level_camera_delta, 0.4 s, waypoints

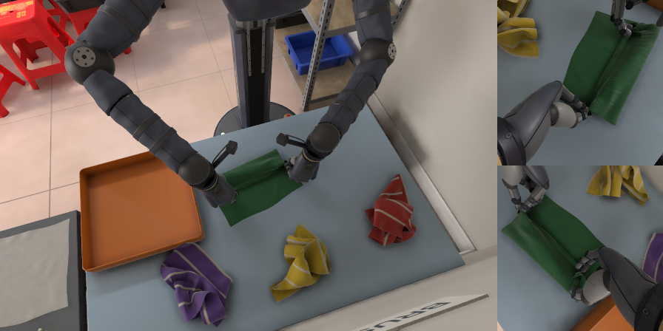R -103 803 344, -17 82 54, 60 52 -61, 40, tips 15 20 124, 23 74 125, 6 74 125, -10 40 66, -21 39 59. L 107 822 416, -17 79 59, 15 -57 81, 0, tips 16 -40 125, 25 -48 125, 7 -49 126, -10 -43 56, -22 -42 51. Base. Camera 847, -3 89 45, 100 3 0

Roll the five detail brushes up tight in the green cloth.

R484473497479501495521t500489500i500510500m500510500r500500499l500500500 L500500500t500487495i497506498m498508496r500500500l500500500 B500500500
